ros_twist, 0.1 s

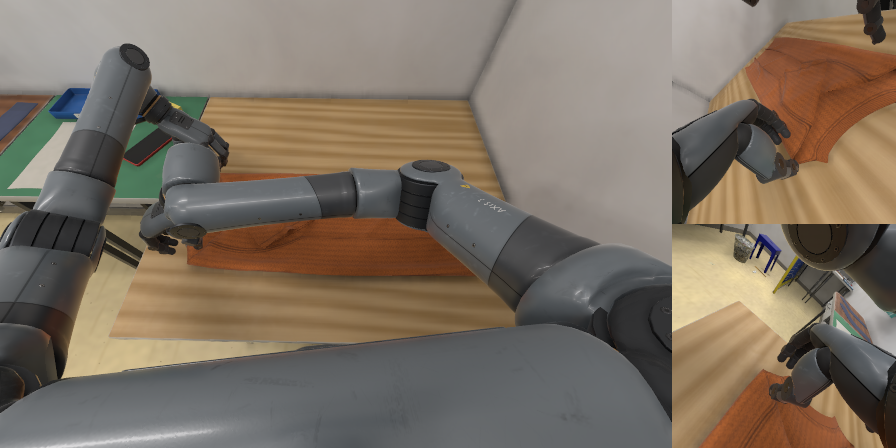R 384 285 73, 0 1 -100, 3 100 1, 36, tips 17 21 123, 26 73 125, 6 73 125, -15 74 121. L 614 269 68, 0 1 -100, 25 97 1, 36, tips 17 -21 124, 26 -73 125, 6 -73 125, -15 -73 121. Base. Camera 117 -7 565, 50 -5 -86, -10 -99 0

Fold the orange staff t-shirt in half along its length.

right_twist: {linear: {x: 0.005, y: 0.001, z: -0.025}, angular: {x: 0.00, y: 0.00, z: 0.09}}
right_gripper: {position: 0.035}
right_thumb: {thumb_x: 0.000, thumb_y: 0.000, thumb_z: 0.000}
right_index: {index_x: 0.000, index_y: 0.000, index_z: 0.000}
right_middle: {middle_x: 0.000, middle_y: 0.000, middle_z: 0.000}
right_ring: {ring_x: 0.000, ring_y: 0.000, ring_z: 0.000}
left_twist: {linear: {x: -0.006, y: -0.009, z: -0.021}, angular: {x: 0.05, y: 0.04, z: -0.09}}
left_gripper: {position: 0.036}
left_thumb: {thumb_x: 0.000, thumb_y: 0.000, thumb_z: 0.000}
left_index: {index_x: 0.000, index_y: 0.000, index_z: 0.000}
left_middle: {middle_x: 0.000, middle_y: 0.000, middle_z: 0.000}
left_ring: {ring_x: 0.000, ring_y: 0.000, ring_z: 0.000}
cmd_vel: {linear: {x: 0.000, y: 0.000}, angular: {z: 0.00}}
